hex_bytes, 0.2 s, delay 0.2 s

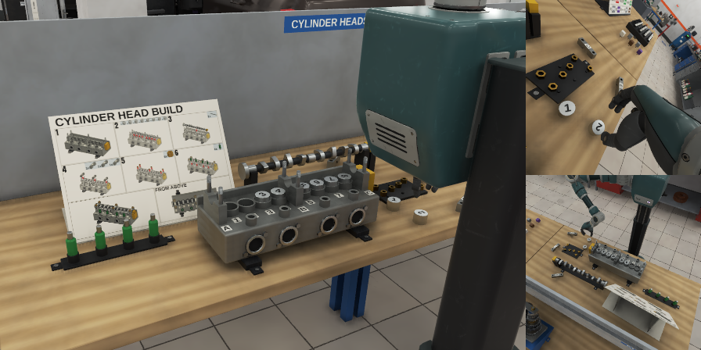R 424 548 1138, -1 100 0, 78 1 62, 46, tips 15 16 124, 24 77 125, 7 77 125, -10 40 66, -21 39 59. Base. Camera 640, 1 42 91, 100 -3 0

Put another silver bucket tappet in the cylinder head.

7DD7F38CC800800800851800800800800800800800800800800800800800800800800800800
